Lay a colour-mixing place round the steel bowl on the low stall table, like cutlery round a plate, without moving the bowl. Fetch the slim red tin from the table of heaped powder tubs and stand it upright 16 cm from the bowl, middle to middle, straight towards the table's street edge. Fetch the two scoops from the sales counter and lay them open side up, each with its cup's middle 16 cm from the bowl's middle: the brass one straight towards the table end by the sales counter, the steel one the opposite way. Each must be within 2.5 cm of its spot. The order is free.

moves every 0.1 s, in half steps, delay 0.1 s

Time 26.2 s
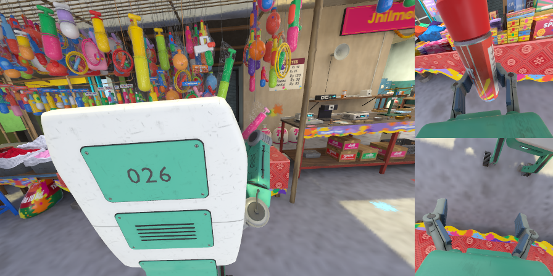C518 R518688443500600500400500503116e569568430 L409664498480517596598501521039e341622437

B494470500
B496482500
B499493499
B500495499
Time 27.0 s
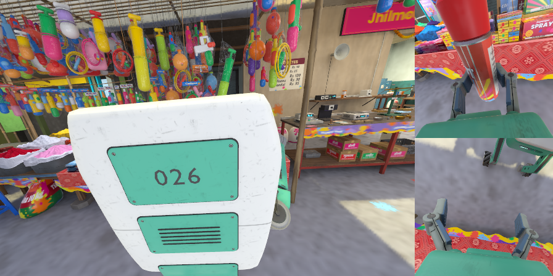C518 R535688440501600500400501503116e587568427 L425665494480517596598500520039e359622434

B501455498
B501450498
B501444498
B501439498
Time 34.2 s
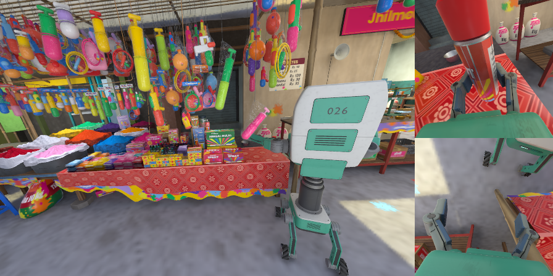C518 R780688567500600500405500532116e825568539 L691664651509517598600501491039e609622613

hold
L474504530500494500500
L447512560500488500500
L432518577500486500500
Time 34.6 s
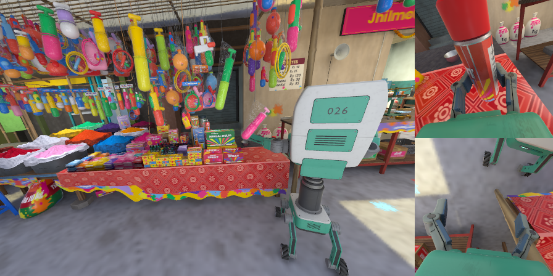C518 R780688567500600500405500532116e825568539 L691664651509517598600501491039e608622612

L434518577500488500500
L434518575500488500500
L434518575500486500500
L434516575500486500500
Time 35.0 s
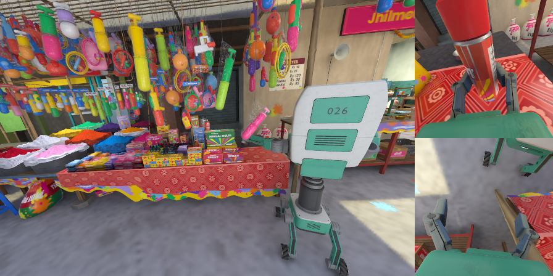C518 R780688567500600500405500532116e825568539 L675669670498517598600501502039e600623609

L436516573500486500500
L434516573500486500500
L434518575500486500500
L434516575500486498500
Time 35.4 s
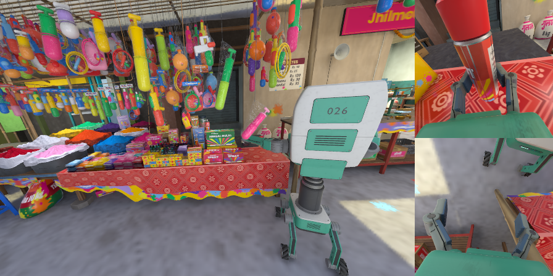C518 R780688567500600500405500532116e825568539 L661674686488517598599501512039e597624608

L436516575500486498500
L436516573500488500500
L438516573500488500500
L436516573500486500500
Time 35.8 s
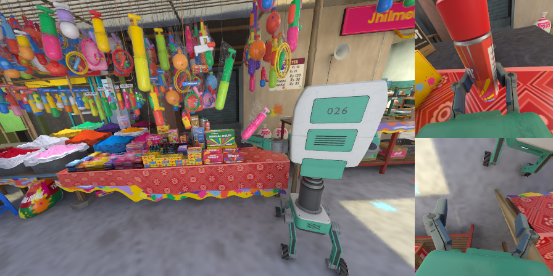C518 R780688567500600500405500532116e825568539 L647678702479517596598500522039e599625608

L440514569500486500500
L463506541
L487498513
hold
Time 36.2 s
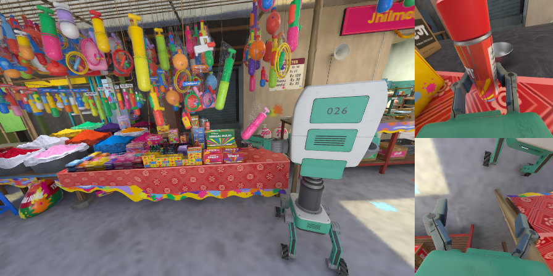C518 R780688567500600500405500532116e825568539 L635682715471517594595500530039e603628610

hold
hold
hold
hold
L497512508
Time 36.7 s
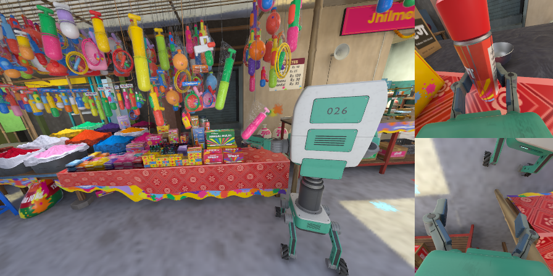C518 R780688567500600500405500532116e825568539 L635682715471517594595500530039e603628610

L495528518
L492536521
L493532517
L493526511
